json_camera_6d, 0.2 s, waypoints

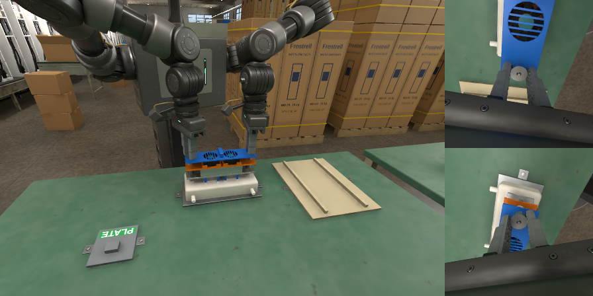R -98 15 617, -2 88 48, -62 -39 68, 24. L 89 0 652, -2 88 48, -10 -48 87, 24. Base. Camera 472, 2 -88 -48
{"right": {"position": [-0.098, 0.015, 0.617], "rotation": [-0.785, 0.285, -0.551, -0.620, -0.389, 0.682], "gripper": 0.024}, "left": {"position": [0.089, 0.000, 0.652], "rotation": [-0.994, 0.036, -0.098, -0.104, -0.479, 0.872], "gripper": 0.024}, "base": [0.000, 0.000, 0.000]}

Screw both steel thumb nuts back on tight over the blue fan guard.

{"right": {"position": [-0.097, 0.015, 0.617], "rotation": [-0.992, 0.043, -0.121, -0.126, -0.481, 0.867], "gripper": 0.000}, "left": {"position": [0.088, 0.000, 0.652], "rotation": [-0.905, -0.218, 0.366, 0.425, -0.427, 0.798], "gripper": 0.000}, "base": [0.000, 0.000, 0.000]}
